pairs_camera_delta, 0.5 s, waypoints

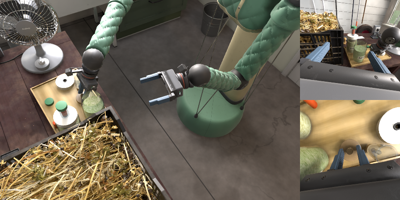R -309 -24 1144, -38 68 63, -52 -72 46, 35. L -8 -33 933, -95 29 -12, -30 -71 64, 110. Base. Camera 1771, 6 -56 -82

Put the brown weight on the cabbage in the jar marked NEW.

R: position x=+0 y=+0 z=+0 rotation rx=+0.0 ry=-0.1 rz=+0.0 grip=-26 | L: position x=+0 y=+0 z=+1 rotation rx=-0.4 ry=+0.4 rz=+0.1 | base forward=+0 left=+0 turn_left=+0.0
